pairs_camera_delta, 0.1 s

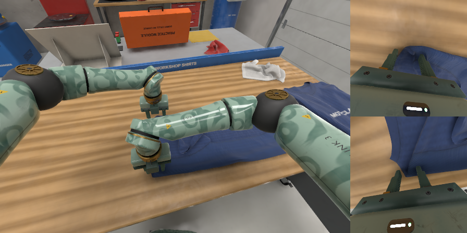R -69 183 487, 1 67 74, 98 -15 12, 40. L -84 8 641, 0 65 76, 99 -9 8, 55. Base. Head 3 49. Camera 1334, 0 -66 -75

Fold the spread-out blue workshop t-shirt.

R: position x=+0 y=+1 z=+0 | L: position x=+0 y=+2 z=+3
